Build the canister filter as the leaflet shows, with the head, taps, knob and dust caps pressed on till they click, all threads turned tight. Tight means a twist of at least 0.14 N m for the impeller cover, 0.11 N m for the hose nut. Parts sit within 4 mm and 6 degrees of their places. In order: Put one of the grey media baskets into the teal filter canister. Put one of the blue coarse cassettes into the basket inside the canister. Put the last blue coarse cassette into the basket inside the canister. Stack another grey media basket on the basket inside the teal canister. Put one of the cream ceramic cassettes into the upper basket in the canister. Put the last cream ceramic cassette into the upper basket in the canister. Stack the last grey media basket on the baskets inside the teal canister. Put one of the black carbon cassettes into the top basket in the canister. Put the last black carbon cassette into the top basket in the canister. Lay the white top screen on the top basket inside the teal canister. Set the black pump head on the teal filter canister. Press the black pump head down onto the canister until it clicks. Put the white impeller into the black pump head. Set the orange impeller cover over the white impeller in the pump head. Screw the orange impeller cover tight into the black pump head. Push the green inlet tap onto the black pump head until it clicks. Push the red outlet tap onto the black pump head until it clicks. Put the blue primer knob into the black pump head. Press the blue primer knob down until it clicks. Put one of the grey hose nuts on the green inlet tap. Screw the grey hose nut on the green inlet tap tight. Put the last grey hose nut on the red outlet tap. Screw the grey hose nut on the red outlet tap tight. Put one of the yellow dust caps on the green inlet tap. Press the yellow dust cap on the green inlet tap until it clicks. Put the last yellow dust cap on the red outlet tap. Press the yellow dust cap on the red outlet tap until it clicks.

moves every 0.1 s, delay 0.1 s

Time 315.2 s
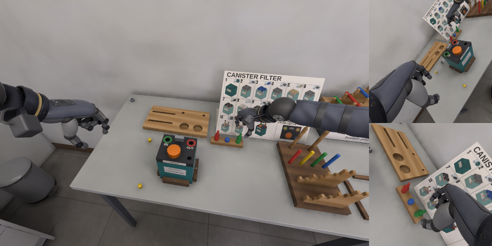C546 R562631367500600500465500594030t515515624i515577625m506543574r490540566l479539560e624556290 L441582319500600500443500418028t515483624i515423625m507456574r490460566l479461559e367566257 E494546

R502521500t500506500i500495500r500500499l500500499
R501517499t500500501i500499500r500501500l500501500
R501512499t500501500i500497500
R500506499t501512497i502486497m500500498r500500498l500500498
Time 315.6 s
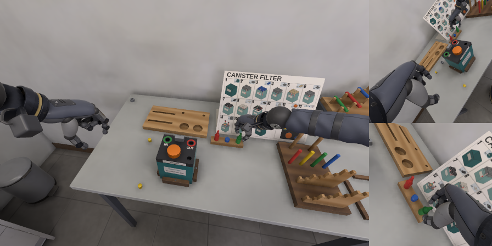C546 R563639367499600500464500593019t515523625i515570625m506543574r490540566l479539559e623559291 L441582319500600500443500418028t515483624i515423625m507456574r490460566l479461559e367566257 E494546

Rt500505499i500497500m499500500r500499500l501500500
Rt501513497i501490497m500500498r500500498l501500498
Rt500495502i499507502m500500501r500500501l500500501
Rt499498501i499501501r500500501
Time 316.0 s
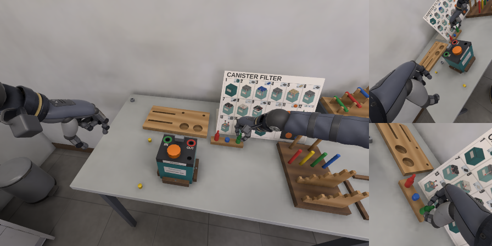C546 R563640367499600500464500593004t516533623i516560623m506543573r490540564l479539558e623559291 L441582319500600500443500418028t515483624i515423625m507456574r490460566l479461559e367566257 E494546

Ri499503501
Rt500507499i501493499m500500499r500500499l500500499
Rt500503500i500498500m500500501r500500501l501500500
Rt500504501i500498501
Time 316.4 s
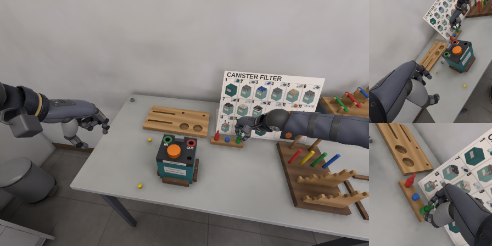C546 R563640367499600500464500593005t515532624i516561625m506543573r490540565l478539559e623559291 L441582319500600500443500418028t515483624i515423625m507456574r490460566l479461559e367566257 E494546

Rt500502501i500498501r500500501
Rt500504500i500496500
Rt500506500i501494500
Rt500505499i500496499m500500499
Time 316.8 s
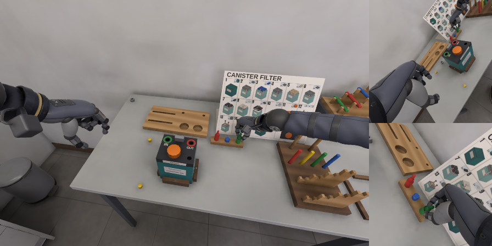C546 R563640367499600500464500593003t515534625i516560626m506543575r490540566l479539559e623559291 L441582319500600500443500418028t515483624i515423625m507456574r490460566l479461559e367566257 E494546

Rt501510497i502491497m500500497r500501498l500500498
Rt501515494i502486494r500500497
Rm500500497r500500497l501500497
R500498500t501515495i502484495m500500497r500500497
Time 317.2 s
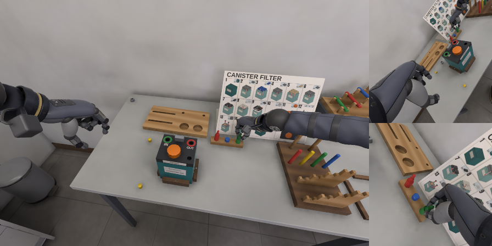C546 R563640367499600500464500593000t515536624i516559625m506543572r490540564l479539558e623559291 L441582319500600500443500418028t515483624i515423625m507456574r490460566l479461559e367566257 E494546

R500487500m500500497r500500497l501500498
R499474500m500500497r500500497l500500498e503488497
R497462499500499500500m500500497r500500497l500500498e505483495
R495453498500498500500
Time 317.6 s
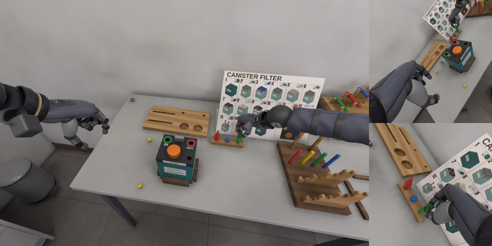C546 R562632367499600500464500593001t515535625i516558626m507544568r490540561l479539555e624554290 L441582319500600500443500418028t515483624i515423625m507456574r490460566l479461559e367566257 E494546

R490450496500496500500t502516495m500500497r500501497l500501498
R482451495500493500500
R473456492499490500500m500500497l500501498
R465463490499487500500e492485510
